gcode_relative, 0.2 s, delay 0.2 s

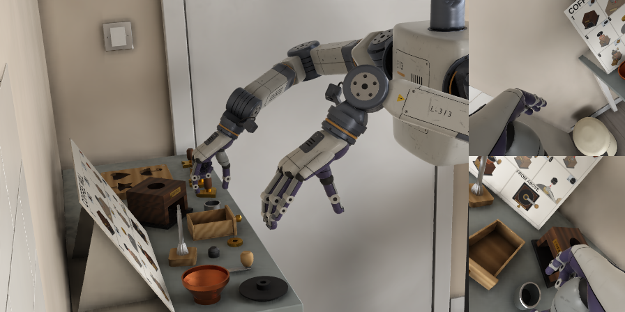R 526 -308 76, 1 0 -100, 100 9 1, 38, tips 15 10 125, 15 83 125, 6 44 75, -10 41 66, -21 39 59. L 501 382 271, 0 0 -100, -100 0 0, 96, tips 15 12 123, 21 -106 124, 4 -106 125, -13 -107 122, -28 -104 102. Camera 842 1465 747, -20 -93 -31, -97 23 -6

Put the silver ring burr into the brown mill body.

T1 G91 G1 X-0.3 Y0.4 Z-19.5 A0.0 B0.0 C0.0 S37.7
